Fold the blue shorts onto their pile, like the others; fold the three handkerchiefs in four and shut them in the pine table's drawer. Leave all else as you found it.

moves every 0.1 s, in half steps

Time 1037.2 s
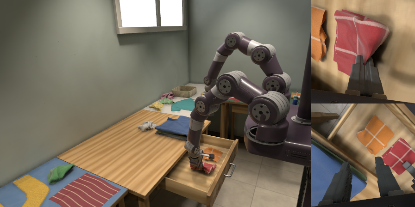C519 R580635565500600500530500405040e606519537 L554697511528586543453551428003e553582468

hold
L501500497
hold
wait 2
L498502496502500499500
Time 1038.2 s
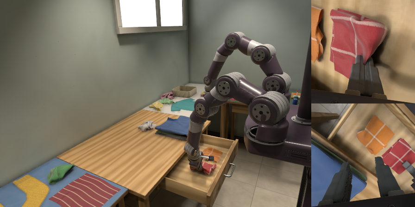C519 R580635565500600500530500405040e606519537 L553698510528585544454552428003e552584467

L500504496
L500502496
hold
hold
hold
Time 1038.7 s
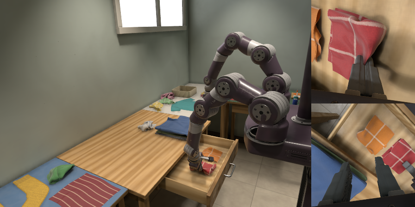C519 R580635565500600500530500405040e606519537 L553699510529585544454553429003e552585467

L501496497503500501517
hold
L501496497500500500500
hold
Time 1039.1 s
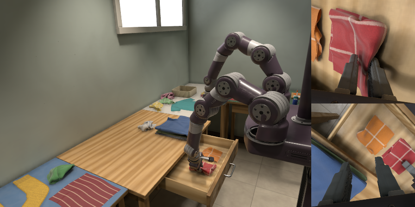C519 R580635565500600500530500405040e606519537 L553699510528585545454553429020e552585466

hold
hold
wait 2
L497498495
L496498491
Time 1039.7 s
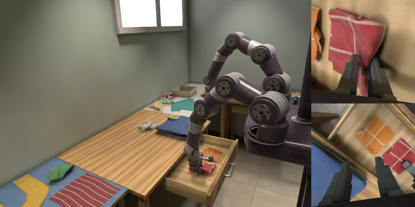C519 R580635565500600500530500405040e606519537 L552699509528585545454553429020e551584466

L494494487
L492492484
L492488484
L493486486
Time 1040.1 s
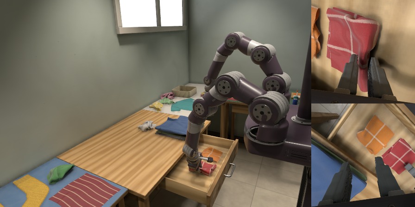C519 R580635565500600500530500405040e606519537 L551697507528585545454553429020e550583464

L493484486
L494480487500500500503
L496480487498500501500
L494478487495500503500
